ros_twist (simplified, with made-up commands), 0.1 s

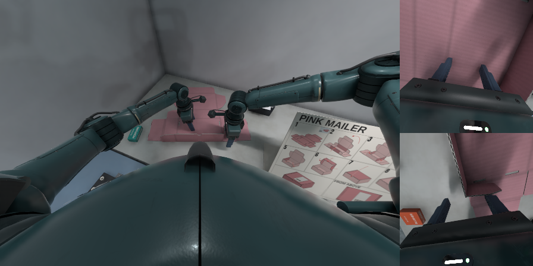R 429 -128 52, 0 0 -100, 100 0 0, 80. L 535 39 16, 0 -22 -98, -100 -1 0, 64. Base. Head 0 56. Camera 97 0 569, 56 0 -83, 0 -100 0

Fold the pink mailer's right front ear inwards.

right_twist: {linear: {x: -0.018, y: 0.098, z: 0.002}, angular: {x: 0.04, y: 0.00, z: 0.00}}
right_gripper: {position: 0.040}
left_twist: {linear: {x: 0.000, y: 0.000, z: 0.000}, angular: {x: 0.00, y: 0.00, z: 0.00}}
left_gripper: {position: 0.065}
cmd_vel: {linear: {x: 0.000, y: 0.000}, angular: {z: 0.00}}
head: {pan: 0.00, tilt: 0.00}
